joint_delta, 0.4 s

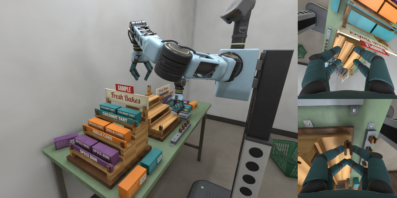R joints 91 44 -122 110 89 -48 -115, 396 -121 85, -5 24 -97, -100 2 6, 11, tips 19 -12 130, 19 15 130, -19 4 127, -19 -5 127. L joints 103 70 -77 106 109 -100 -117, 443 281 407, 9 -23 -97, 93 37 0, 30, tips 19 23 131, 19 -23 131, -19 -23 131, -19 23 131. Torso joints 763. Base. Camera 6 907 532, 51 -80 -31, -85 -53 0

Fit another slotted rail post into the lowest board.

R493487487484498518498489t500521489i500467480m500475483r500525483 L499500500500500501500501t500500500i500499500m500500500r500500500 B500500500
